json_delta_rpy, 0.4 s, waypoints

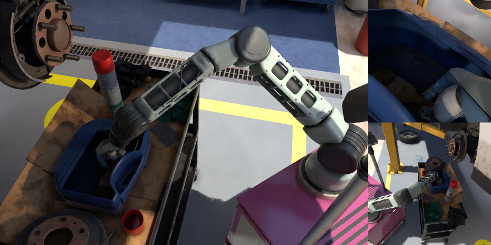R 609 617 819, -23 7 -97, 68 73 -11, 6, tips 12 26 104, 13 51 104, 5 38 52, -9 35 47, -18 35 42. Camera 20 681 1705, 54 -32 -78, -52 -85 -1

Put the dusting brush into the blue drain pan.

{"arm": {"position": {"x": -0.5, "y": -0.2, "z": -3.3}, "grip": 0.17, "thumb": {"thumb_x": 0.9, "thumb_y": -4.6, "thumb_z": 0.2}, "index": {"index_x": -0.3, "index_y": 5.6, "index_z": 0.4}, "middle": {"middle_x": 0.0, "middle_y": 0.1, "middle_z": 0.0}, "ring": {"ring_x": 0.0, "ring_y": -1.0, "ring_z": 0.0}, "little": {"little_x": 0.3, "little_y": 0.0, "little_z": -0.2}}}
